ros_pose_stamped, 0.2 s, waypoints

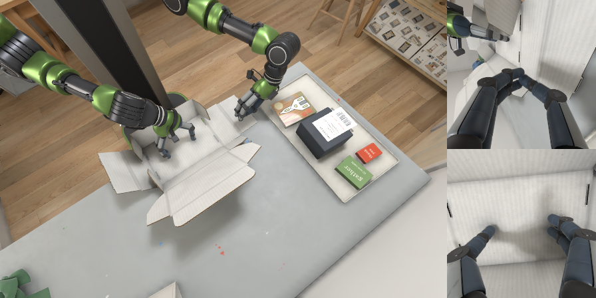R 440 5 801, 24 -4 -97, -3 -100 4, 87, tips 0 -53 145, 12 50 147, -12 51 147. L 494 227 845, 1 -83 -56, 6 56 -83, 0, tips 0 4 144, 12 -4 146, -12 -5 146. Base. Camera 799 -14 1497, -34 17 -92, 58 81 -6
right_pose: {position: {x: 0.4397, y: 0.0048, z: 0.8008}, orientation: {x: 0.993, y: -0.011, z: 0.119, w: 0.019}}
right_gripper: {position: 0.0865}
right_thumb: {thumb_x: 0.0000, thumb_y: -0.0531, thumb_z: 0.1450}
right_index: {index_x: 0.0115, index_y: 0.0504, index_z: 0.1469}
right_middle: {middle_x: -0.0115, middle_y: 0.0506, middle_z: 0.1467}
left_pose: {position: {x: 0.4940, y: 0.2269, z: 0.8448}, orientation: {x: 0.024, y: 0.883, z: -0.469, w: 0.020}}
left_gripper: {position: 0.0000}
left_thumb: {thumb_x: 0.0000, thumb_y: 0.0041, thumb_z: 0.1442}
left_index: {index_x: 0.0115, index_y: -0.0040, index_z: 0.1460}
left_middle: {middle_x: -0.0115, middle_y: -0.0048, middle_z: 0.1459}
base: {forward: 0.0000, left: 0.0000, turn_left: 0.000}

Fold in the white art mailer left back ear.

right_pose: {position: {x: 0.4396, y: 0.0039, z: 0.7926}, orientation: {x: 0.993, y: -0.009, z: 0.119, w: 0.020}}
right_gripper: {position: 0.0914}
right_thumb: {thumb_x: 0.0000, thumb_y: -0.0569, thumb_z: 0.1448}
right_index: {index_x: 0.0115, index_y: 0.0500, index_z: 0.1468}
right_middle: {middle_x: -0.0115, middle_y: 0.0524, middle_z: 0.1476}
left_pose: {position: {x: 0.5597, y: 0.2387, z: 0.8491}, orientation: {x: 0.026, y: 0.882, z: -0.470, w: 0.025}}
left_gripper: {position: 0.0005}
left_thumb: {thumb_x: 0.0000, thumb_y: 0.0032, thumb_z: 0.1445}
left_index: {index_x: 0.0115, index_y: -0.0020, index_z: 0.1459}
left_middle: {middle_x: -0.0115, middle_y: -0.0048, middle_z: 0.1462}
base: {forward: 0.0000, left: -0.0001, turn_left: 0.000}
